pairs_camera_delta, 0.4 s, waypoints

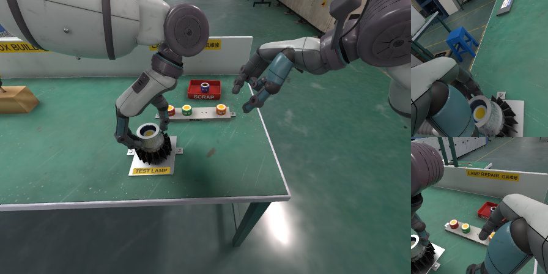R 89 -97 412, -57 64 51, -23 -72 65, 31, tips 21 22 153, 21 94 155, 9 54 92. L -147 -14 459, 0 66 75, 80 -45 39, 60, tips 22 -18 153, 30 -99 155, 6 -98 155. Camera 421, 0 -67 -75

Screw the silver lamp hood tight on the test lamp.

R: position x=+0 y=+0 z=+0 grip=+1 thumb thumb_x=+0 thumb_y=+0 thumb_z=+0 index index_x=+0 index_y=+0 index_z=+0 middle middle_x=+0 middle_y=+0 middle_z=+0 | L: position x=-1 y=+0 z=+0 rotation rx=+0.1 ry=-25.5 rz=-29.2 grip=+6 thumb thumb_x=+0 thumb_y=+4 thumb_z=+0 index index_x=+0 index_y=-2 index_z=+0 middle middle_x=+0 middle_y=-4 middle_z=+0
